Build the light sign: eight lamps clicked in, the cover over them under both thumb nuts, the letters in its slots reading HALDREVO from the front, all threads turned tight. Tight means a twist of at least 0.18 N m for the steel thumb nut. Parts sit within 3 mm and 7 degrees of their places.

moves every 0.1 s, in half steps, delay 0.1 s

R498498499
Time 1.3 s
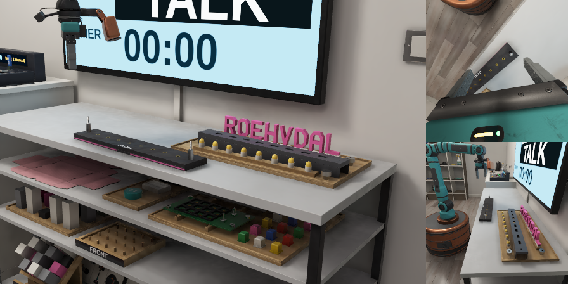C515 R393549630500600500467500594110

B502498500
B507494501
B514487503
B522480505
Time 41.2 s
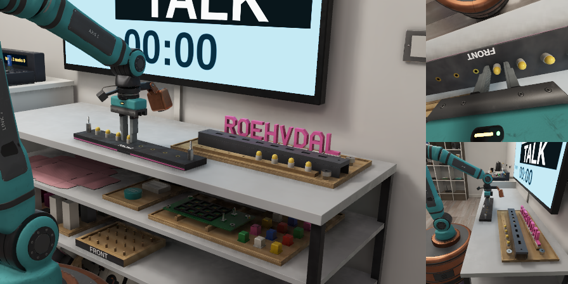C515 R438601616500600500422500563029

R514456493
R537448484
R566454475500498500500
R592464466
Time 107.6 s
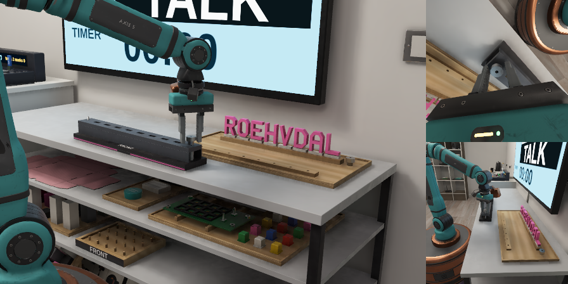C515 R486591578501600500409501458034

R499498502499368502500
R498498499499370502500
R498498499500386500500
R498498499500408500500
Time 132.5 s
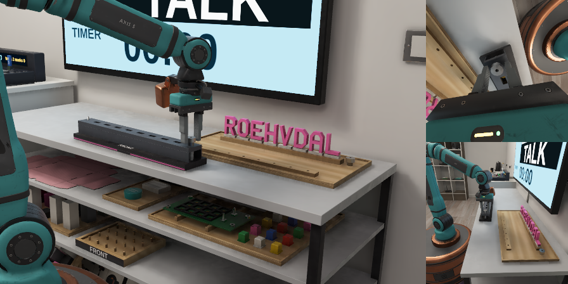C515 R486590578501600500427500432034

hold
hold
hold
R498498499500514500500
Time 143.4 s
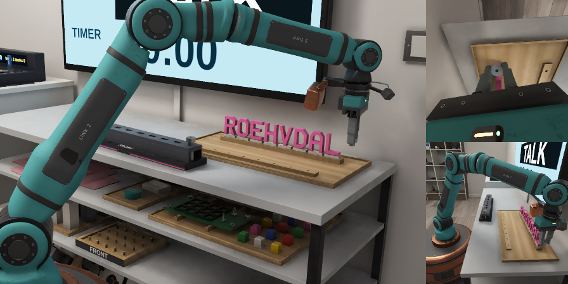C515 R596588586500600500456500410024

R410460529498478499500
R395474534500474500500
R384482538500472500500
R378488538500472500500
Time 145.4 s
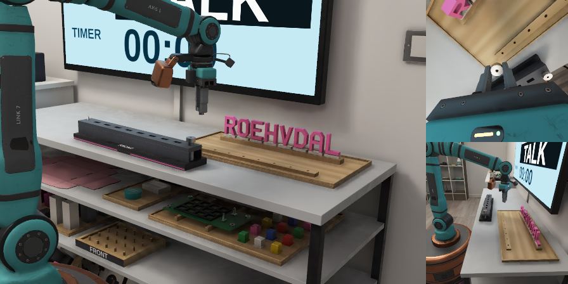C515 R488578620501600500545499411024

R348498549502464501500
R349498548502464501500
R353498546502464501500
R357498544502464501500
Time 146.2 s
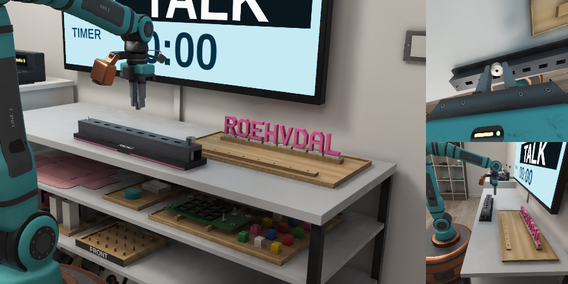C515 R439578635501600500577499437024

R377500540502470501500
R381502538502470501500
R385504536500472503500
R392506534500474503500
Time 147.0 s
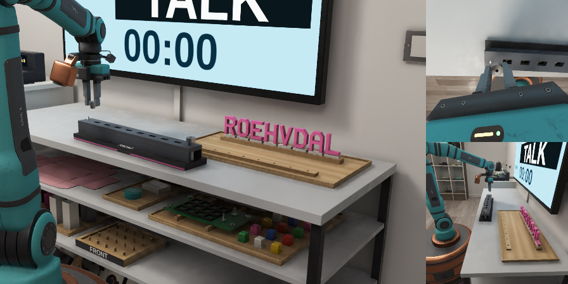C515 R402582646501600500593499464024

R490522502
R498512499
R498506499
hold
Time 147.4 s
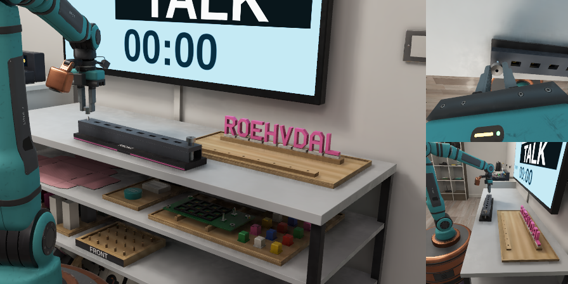C515 R399586647500600500594500466024

hold
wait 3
R501498496
hold
R501498496
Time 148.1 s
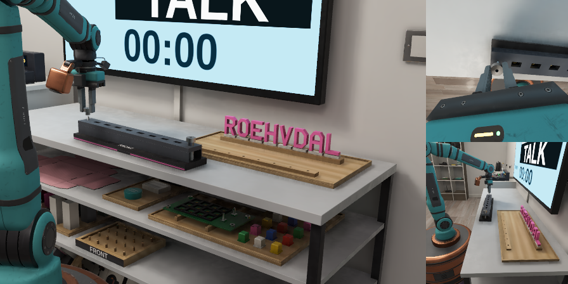C515 R399587647500600500594500466024

hold
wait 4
R500502497
R500506497
R500510497
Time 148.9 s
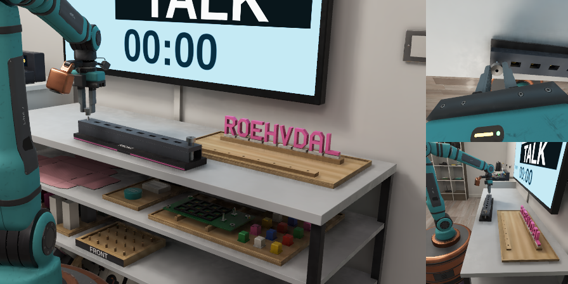C515 R399587647500600500594500466024

R500512497
R500512497
R500510497
R498506499
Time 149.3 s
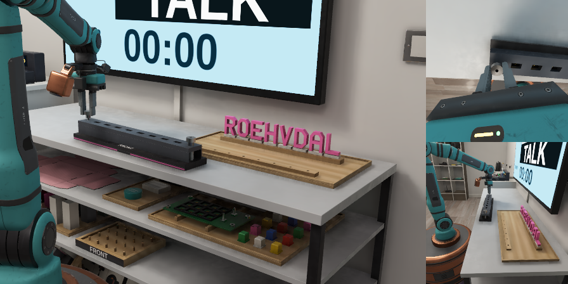C515 R399589647500600500594500466024

hold
hold
R498502499500526500500
R498502499500558500500
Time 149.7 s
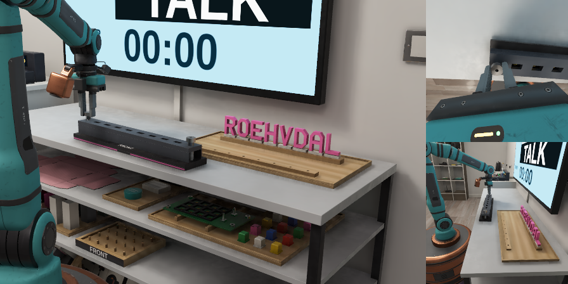C515 R399590647500600500594500465023

R498502499500594500500
R500502497502618501500
R500502497502634501500
R500502497500640500500
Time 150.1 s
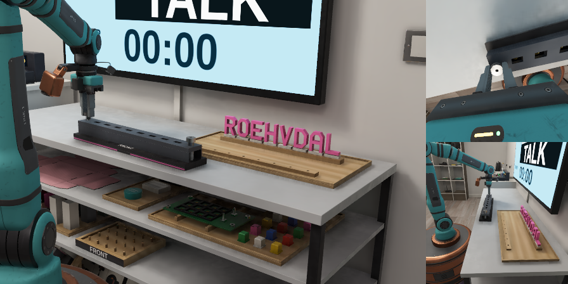C515 R399590647500600500564500423023

R500502497500642500500
R500502497500642500500
R500500497501642498500
R500500497501642498500
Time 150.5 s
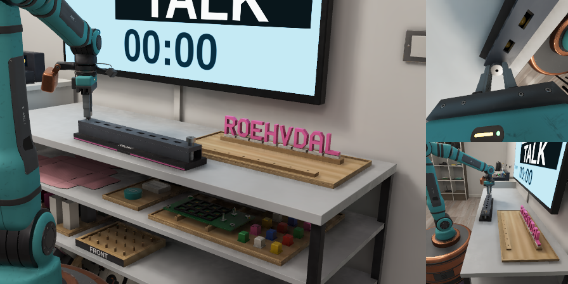C515 R399590647500600500487500401023

R500500497501640498500
R500500497500640500500
R500500497500642500500
R500500497500642500500
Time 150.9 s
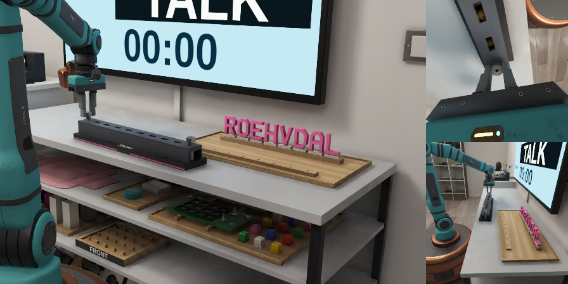C515 R399590647500600500426500433023

R500500497501642498500
R498500496500642500500
R498500496500642500500
R498500496498642499500
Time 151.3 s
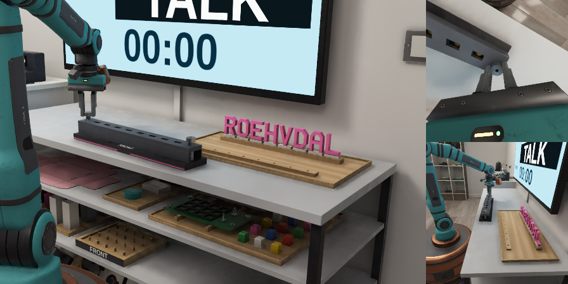C515 R399590647500600500400500508023

R498500496498642499500
R498500496498642499500
R498500496500642500500
R498500496500642500500
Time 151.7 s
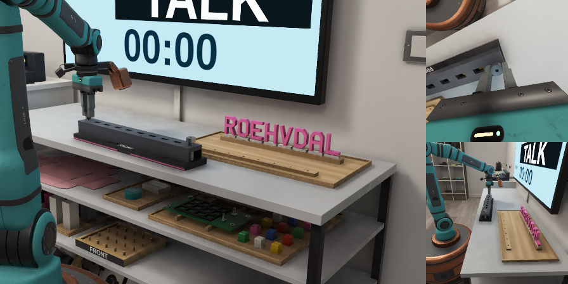C515 R399590647500600500438500578023

R498500496500642500500
R498500496500640500500
R497500497500640500500
R497500497499642502500
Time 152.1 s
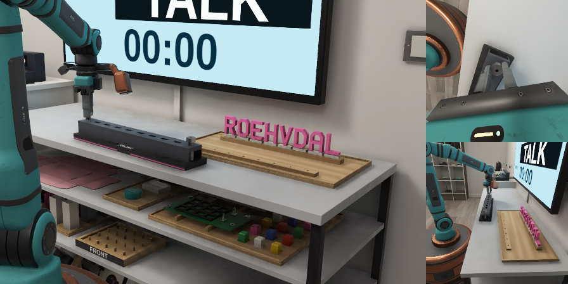C515 R399590647500600501524499597023

R497500497499642502500
R497500497499638502500
R498500499500620500500
R498500499500598500500
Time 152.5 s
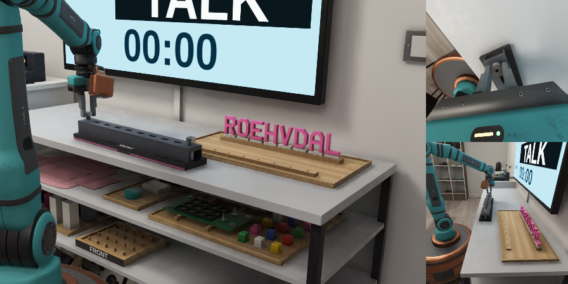C515 R399590647501600500581500558023

R498500499500562500500
hold
hold
hold
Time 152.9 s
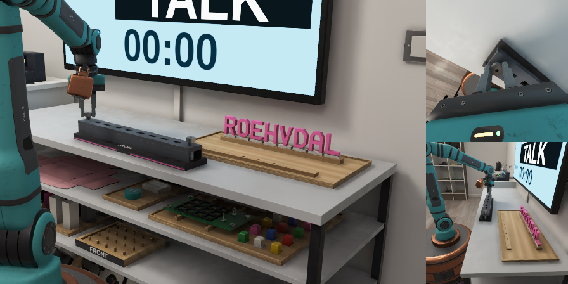C515 R399590647501600500598499518023

hold
R498500499502502501511
hold
hold
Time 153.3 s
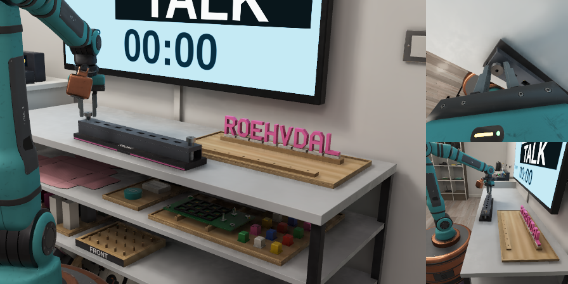C515 R399590647500600500599500517034

R500498497500500500500
R500496497500496500500
R500496497500484500500
R498498499500468500500
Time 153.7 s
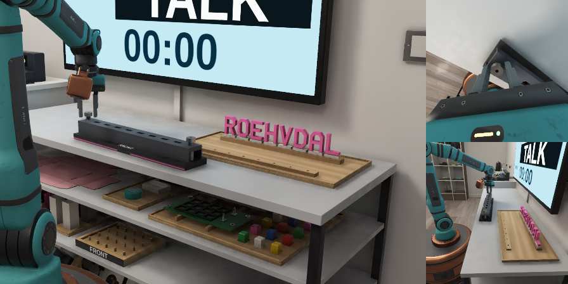C515 R399590647500600500598500518034

R498498499500446500500
R498498499500426500500
R498498499500402500500
R500498497500382500500
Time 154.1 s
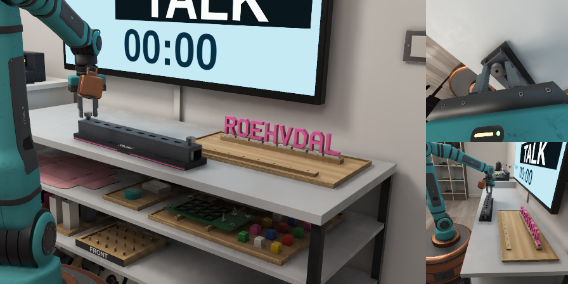C515 R399590647500600500587500549034

R500498497500368500500
R500496497501362498500
R498496499501360498500
R498496499501360498500
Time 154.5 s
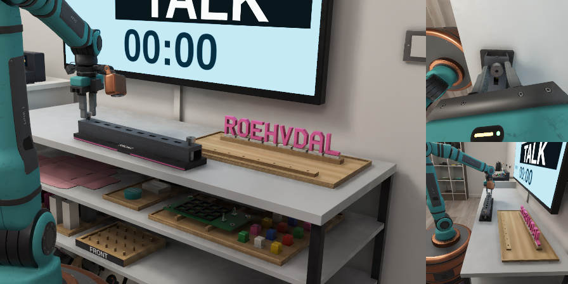C515 R399590647500600500531500595034

R498498499500360500500
R500498497500360500500
R500498497500360500500
R500498497502360501500
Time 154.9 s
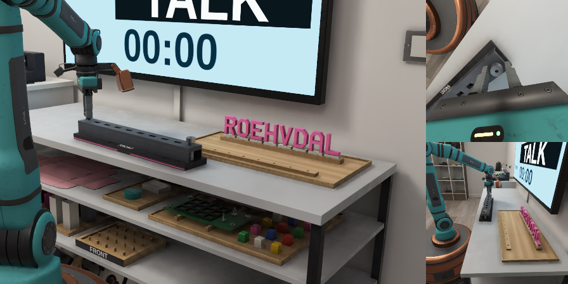C515 R399590647500600499452501588034

R500498497502360501500
R500498497502358501500
R500496497500358500500
R498496499500360500500
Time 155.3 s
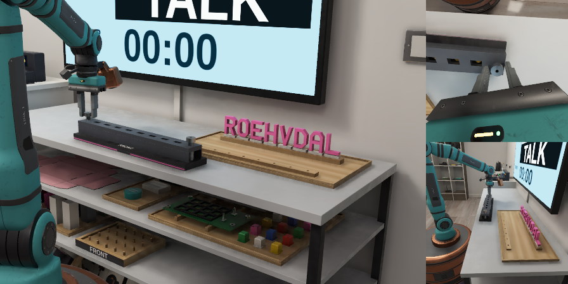C515 R399590647500600500401500514034

R498498499500360500500
R500498497500360500500
R500498497500360500500
R500498497500360500500
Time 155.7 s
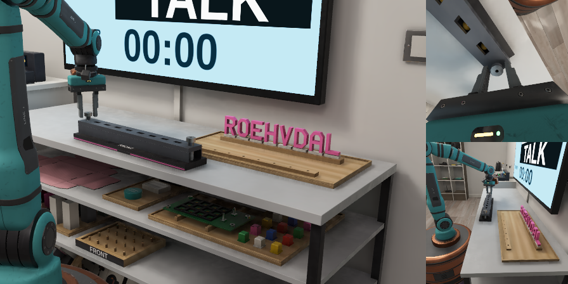C515 R399590647501600500416500446034

R498498499500360500500
R498498499499360502500
R500496497499360502500
R501498498499360502500
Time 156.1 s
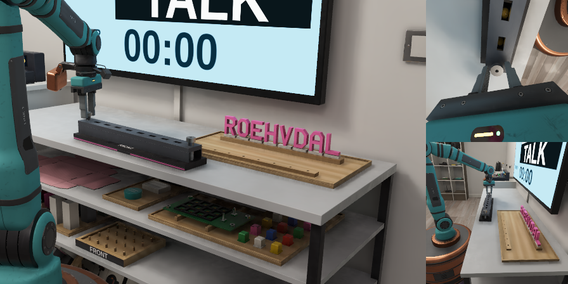C515 R399590647501600500481500402034

R500498497500360500500
R498498499500364500500
R498498499500380500500
R498498499500404500500
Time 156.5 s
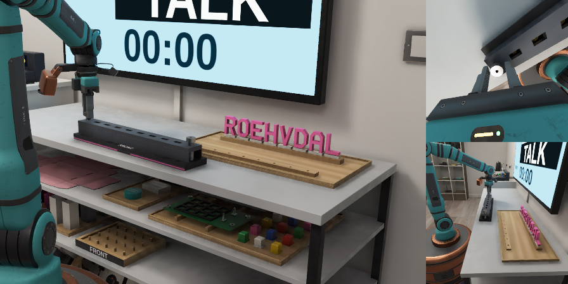C515 R399590647500600500557500418034

R500498497500440500500
hold
hold
R498496499500498500466
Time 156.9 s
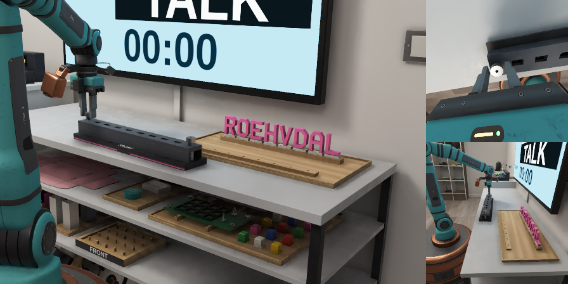C515 R399590647500600500582500442034

hold
hold
hold
R500498497500506500500
R500498497500528500500
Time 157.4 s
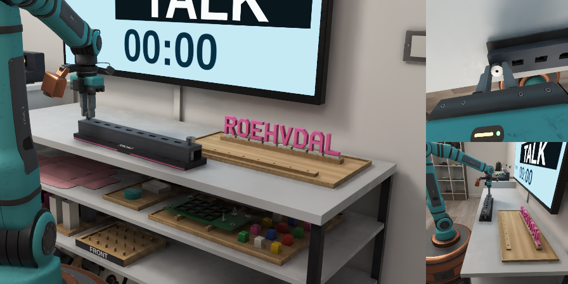C515 R399590647500600500582500443023

R500498497500558500500
R500498497500590500500
R500498497500612500500
R500498497500626500500
